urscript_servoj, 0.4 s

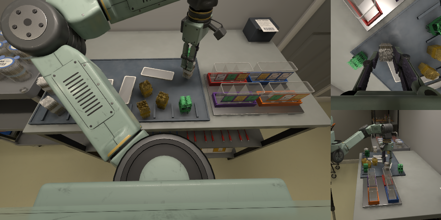R joints -47 112 72 111 63 97 55, 629 -103 101, 0 0 -100, -82 57 0, 38. Torso joints 570. Base. Head -1 60. Camera 223 -1 433, 50 -1 -87, -2 -100 0
servoj([-0.8214, 1.9576, 1.2575, 1.9400, 1.0923, 1.7000, 0.9619])
rq_move(174)
set_torso([0.570])
set_base([0.000, 0.000, 0.0000])
set_head([-0.0190, 1.0457])

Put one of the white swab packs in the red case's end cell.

servoj([-0.7315, 2.0013, 1.1521, 1.8106, 1.0367, 1.8388, 1.2181])
rq_move(179)
